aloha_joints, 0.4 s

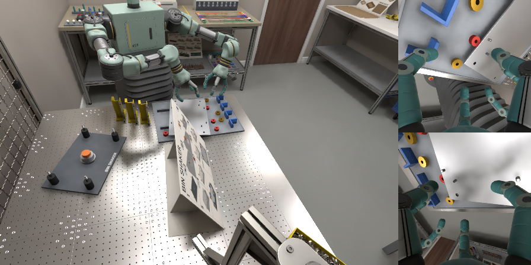R joints 86 8 -94 112 -141 84 63, 429 128 90, 25 36 -90, -88 -30 -37, 93, tips 0 -55 147, 47 27 147, -48 28 147. L joints 49 59 -42 113 -123 103 -31, 454 259 88, 10 -43 -90, 71 -60 37, 94, tips 0 55 146, 47 -28 147, -47 -28 147. Torso joints 323. Base. Camera 1299 -383 767, -60 41 -69, 51 86 6
[0.851, 1.029, -0.736, 1.969, -2.146, 1.792, -0.537, 0.66, 0.000, 0.055, 0.146, 0.047, -0.028, 0.147, -0.047, -0.028, 0.147, 1.498, 0.133, -1.637, 1.955, -2.461, 1.471, 1.091, 0.66, 0.000, -0.055, 0.147, 0.047, 0.027, 0.147, -0.048, 0.028, 0.147, 0.323, 0.000, 0.000, 0.000]

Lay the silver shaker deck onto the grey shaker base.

[0.851, 1.029, -0.736, 1.971, -2.147, 1.791, -0.535, 0.66, 0.000, 0.055, 0.146, 0.048, -0.028, 0.147, -0.048, -0.028, 0.146, 1.498, 0.134, -1.636, 1.955, -2.461, 1.471, 1.091, 0.66, 0.000, -0.055, 0.147, 0.047, 0.028, 0.147, -0.048, 0.028, 0.147, 0.323, 0.001, 0.019, -0.194]
